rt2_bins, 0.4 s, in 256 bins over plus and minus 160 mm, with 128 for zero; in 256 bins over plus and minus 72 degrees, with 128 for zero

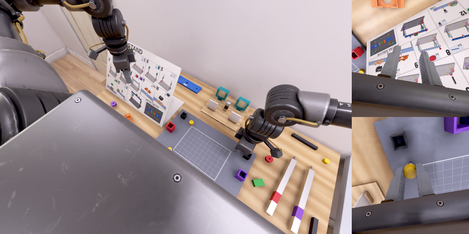R 422 -50 48, 0 -1 -100, -100 2 0, 21. L 356 467 195, 0 0 -100, 65 76 0, 34. Base. Camera 105 41 631, 41 30 -86, 59 -81 0

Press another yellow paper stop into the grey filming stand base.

0 128 130 122 128 128 128 254 128 128 128 128 128 128 177 128 128 128
